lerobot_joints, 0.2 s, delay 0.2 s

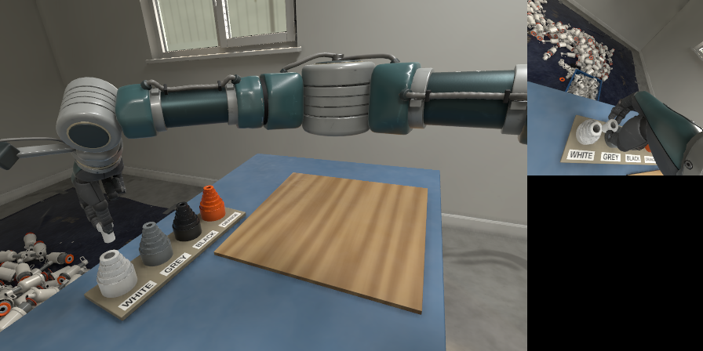R joints 89 28 -86 53 54 -75 64, 765 -243 149, -1 0 -100, 81 -59 -1, 17, tips 15 31 124, 24 63 125, 6 63 125, -10 43 56, -22 42 51. Torso joints 635. Base. Camera 376 124 406, 23 -89 -40, -97 -22 -9
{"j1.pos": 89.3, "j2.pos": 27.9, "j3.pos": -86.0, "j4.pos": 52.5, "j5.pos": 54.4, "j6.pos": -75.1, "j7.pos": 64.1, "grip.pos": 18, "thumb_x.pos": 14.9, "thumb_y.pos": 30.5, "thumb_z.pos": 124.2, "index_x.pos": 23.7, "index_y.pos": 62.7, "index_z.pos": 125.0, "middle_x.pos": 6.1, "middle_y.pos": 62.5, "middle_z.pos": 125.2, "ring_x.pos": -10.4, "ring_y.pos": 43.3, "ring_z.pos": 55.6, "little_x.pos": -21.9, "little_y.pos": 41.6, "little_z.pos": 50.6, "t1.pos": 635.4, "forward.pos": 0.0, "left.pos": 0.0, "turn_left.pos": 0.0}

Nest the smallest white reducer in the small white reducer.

{"j1.pos": 87.7, "j2.pos": 26.2, "j3.pos": -86.1, "j4.pos": 50.6, "j5.pos": 53.2, "j6.pos": -73.2, "j7.pos": 65.0, "grip.pos": 2, "thumb_x.pos": 15.6, "thumb_y.pos": 37.9, "thumb_z.pos": 122.1, "index_x.pos": 22.7, "index_y.pos": 59.7, "index_z.pos": 124.3, "middle_x.pos": 6.1, "middle_y.pos": 57.7, "middle_z.pos": 123.4, "ring_x.pos": -10.2, "ring_y.pos": 42.8, "ring_z.pos": 55.6, "little_x.pos": -21.3, "little_y.pos": 41.1, "little_z.pos": 51.5, "t1.pos": 635.4, "forward.pos": -0.1, "left.pos": 0.0, "turn_left.pos": 0.0}
